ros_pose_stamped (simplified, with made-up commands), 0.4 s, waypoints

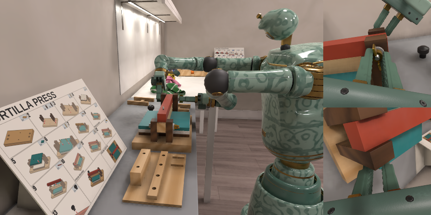R 662 8 121, -1 66 -75, -1 75 66, 15. L 550 7 120, 100 1 1, 2 -93 -37, 15. Base. Camera 499 1072 397, 13 -95 -29, -99 -14 -1
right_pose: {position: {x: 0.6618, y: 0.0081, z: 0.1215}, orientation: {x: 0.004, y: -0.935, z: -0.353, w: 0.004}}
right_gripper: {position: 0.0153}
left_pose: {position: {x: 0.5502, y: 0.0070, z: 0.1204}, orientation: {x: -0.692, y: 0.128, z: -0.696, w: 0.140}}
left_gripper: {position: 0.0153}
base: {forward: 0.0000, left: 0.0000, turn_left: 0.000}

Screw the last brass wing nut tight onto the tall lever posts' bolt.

right_pose: {position: {x: 0.6621, y: 0.0082, z: 0.1214}, orientation: {x: 0.004, y: -0.937, z: -0.350, w: 0.003}}
right_gripper: {position: 0.0000}
left_pose: {position: {x: 0.5501, y: 0.0077, z: 0.1196}, orientation: {x: -0.687, y: 0.156, z: -0.690, w: 0.167}}
left_gripper: {position: 0.0000}
base: {forward: 0.0000, left: -0.0002, turn_left: 0.000}
